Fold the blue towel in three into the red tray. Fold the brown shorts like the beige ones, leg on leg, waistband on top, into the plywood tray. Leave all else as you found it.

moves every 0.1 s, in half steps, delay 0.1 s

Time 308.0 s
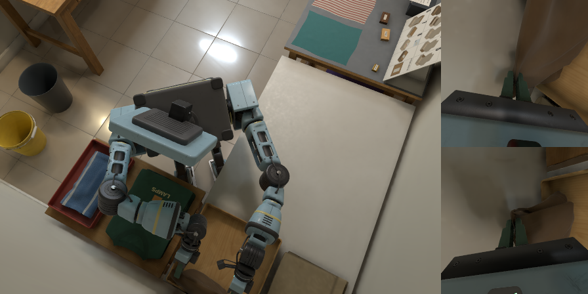C568 R438837262464563432529578556007e386790322 L486838237464563431530577556008e532819346

R523526542513500494500 L523526542513500494500
R521524543513500494500e506502499 L523524542513500494500
R520524541512500492500e506502499 L523524542513500494500
R522524541512500492500e504506498 L520526541513500494500
R522526541513500494500e507510497 L522526541513500494500
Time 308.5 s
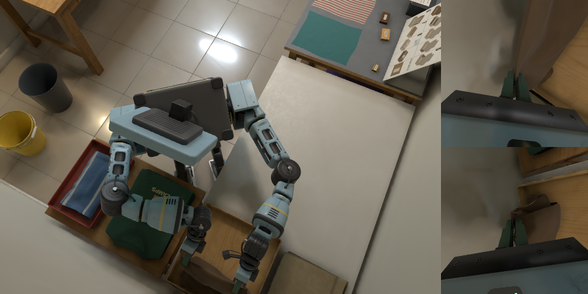C568 R444844274468573440534568565007e387792321 L492845249468573439534568565008e543820351

R521528539513500494500e507510497 L521526539512500492500
R521528539513500494500 L521528539514502491500
R519530540513500494500 L519530540514502493500
R521530539513500494500 L519530540513500494500
R521530539513500494500 L521530539513500494500
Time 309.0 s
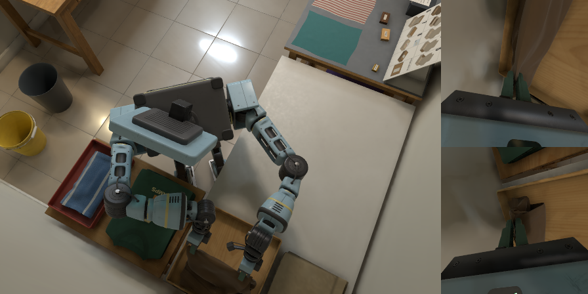C568 R450852285473581449538558572007e389796320 L498853260473582449538558572008e550821355

R520530537513500494500 L520530537513500494500
R518530538513500494500 L520530537511500495500
R518532538511500495500 L520532537511500495500
R520532537511500495500 L520532537511500495500
R520532537511500495500e510514497 L518532538513500494500
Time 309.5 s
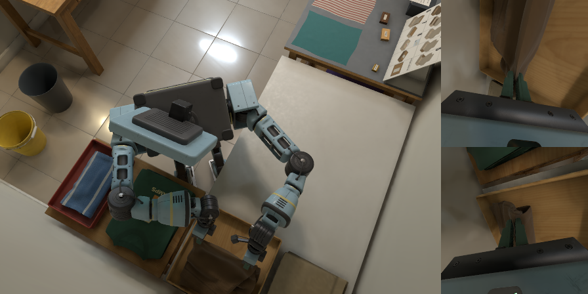C568 R455860294477587457541548577007e391800319 L503861269477587457541549577008e555823358

R520530537511500495500e508512498 L517532536513500494500
R518532538511500495500e510516497 L520530537511500495500
R518532538511500495500 L520530537511500495500
R520528537510500493500 L520528537511500495500
R520528537510500493500 L520530537511500495500
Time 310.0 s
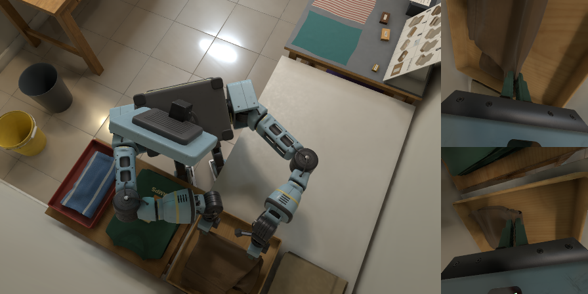C568 R461869305482593467543537582006e395806318 L509870280483593467543537582008e561825363

R521530539511500495500 L520530537511500495500e517500516
R518528538511500495500 L520528537511500495500
R516524532509500496500 L517522532509500496500
R512518525507500497500 L512518525507500497500
R510514517505500497500 L509514518505500497500
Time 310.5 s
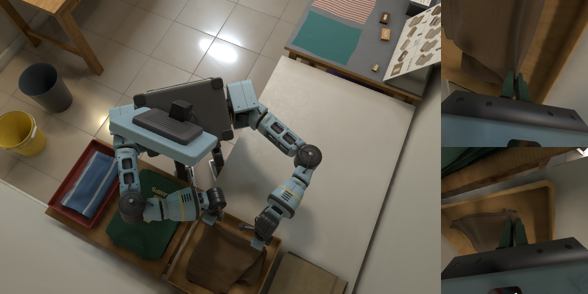C568 R466877315487596476545527585006e398811317 L514877290487596475544528585008e565826367

R504506509 L504508509
R501502502
hold
hold
R500502500 L501502502
R501504502 L501504502
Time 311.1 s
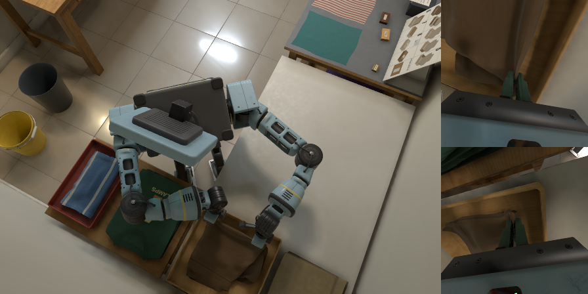C568 R467878317488597477545526585006e399812317 L515879292487596477545526585008e565826368

R501506502 L501504502
R501508502 L501504502
R501508502 L501504502
R501506502 L501504502
hold
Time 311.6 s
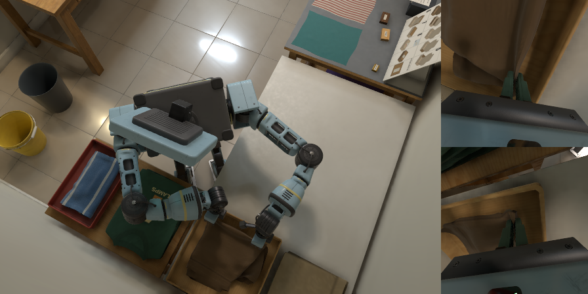C568 R467880317488597477545526585006e399813317 L515880292487596477545526585008e565827368

hold
hold
R500502500500500500527 L502500499500500500526
hold
R500500500 L500500500
hold
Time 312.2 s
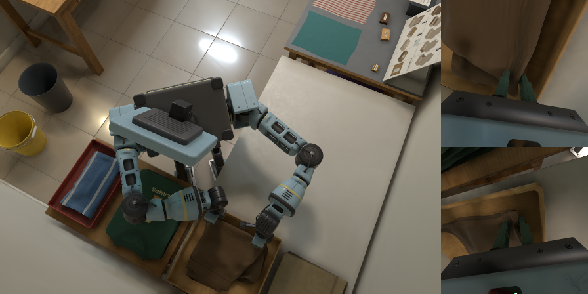C568 R467880317488597477545526585033e399813317 L515880292487596477545526585034e565827368

hold
hold
R500490500 L500490500
R501478502 L501478502
R501462502e500474504 L501464502e500494500
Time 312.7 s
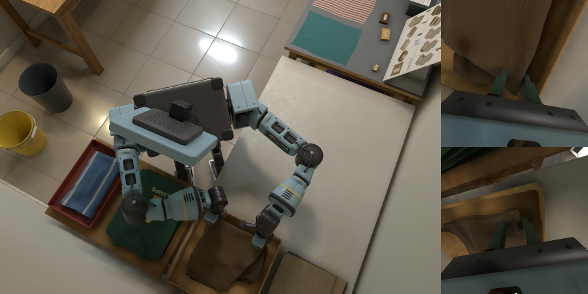C568 R467878317488597477545526585033e399812317 L515878292487596477545526585034e566826368

R501450502e498466505 L501454502e500476500
R500444500 L501448502
R499442498 L500442500
R498438496 L498440496
R498438496 L497440495501500497500
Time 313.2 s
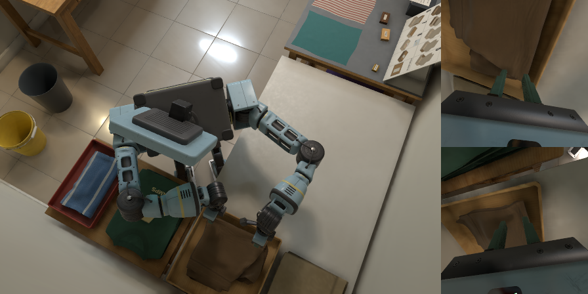C568 R467862317488597477545526585033e398803319 L515863292487596477545526585034e565819368

R499440498 L498438496
R500442500e501466511 L500440500
R502446504 L502444504
R503450505 L503448505
R503464505 L503460507
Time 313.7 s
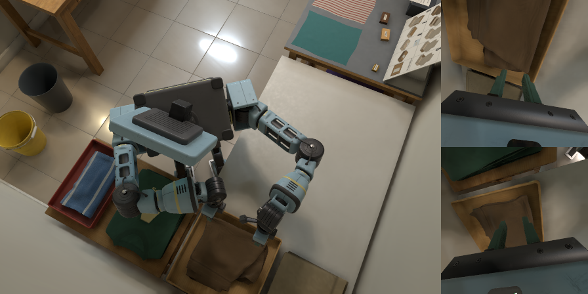C568 R467847318488597477545526585033e397795321 L515847292488597477545526585034e563812367

R504476503 L503472505
R503488501 L503486501
R500496500
hold
hold
R504498505498500501506 L503498507498500501507
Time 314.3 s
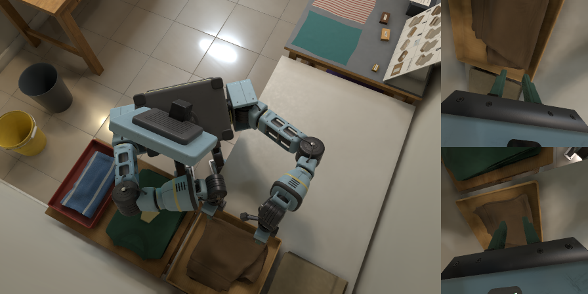C568 R468843318488597477545526585033e398794322 L515843293488597477545526586034e563810367

R507494510498500501521 L509494514498500501521
R511488514498500501500 L516490523498500501500
R515486517496500502518 L517486530496500502523
R517484521495500503500 L521484534495500503500
R518482523495500503520 L523482538496500502520
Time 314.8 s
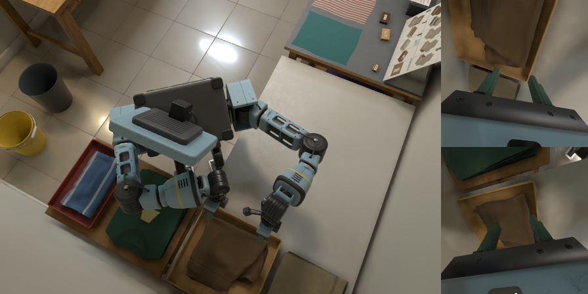C568 R471841321487596475545529585072e402791324 L519841298487596474545529585072e569811374

R518482524496500502500 L523482538497500504500
R518482523496500502517 L522484536497500504517
R517484521496500502500 L521484534496500502500e524494541
R516486519496500502508 L520484532496500502508
R512488516496500502500 L517488525
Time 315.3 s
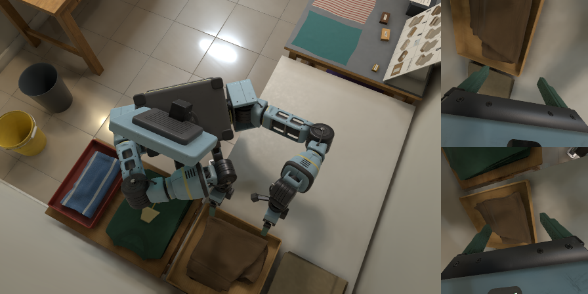C568 R475836328485595471544533584109e409788328 L525836308485594471544533584110e576810385

R508492512 L510494515498502501500
L503496507
R500498500 L501498502500500500500
hold
hold
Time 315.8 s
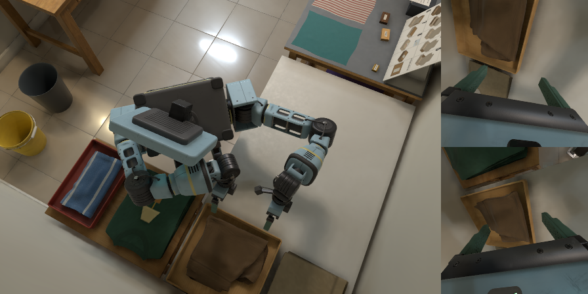C568 R477834330484594470544534583110e410787329 L527834312484594470544534583110e577810387

hold
hold
hold
hold
hold
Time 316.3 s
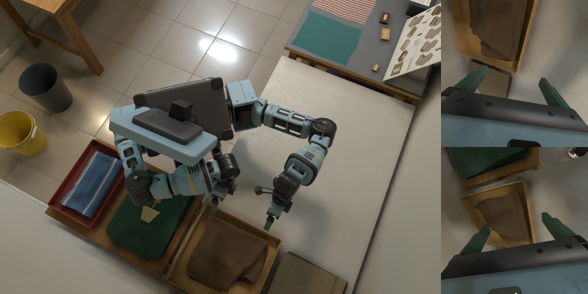C568 R477834330484594470544534583110e410787329 L527834311484594470544534583110e577810387

hold
hold
hold
hold
hold
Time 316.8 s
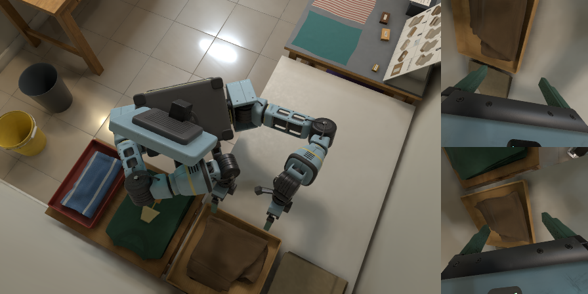C568 R477834330484594470544534583110e410787329 L527834311484594470544534583110e577810387

done
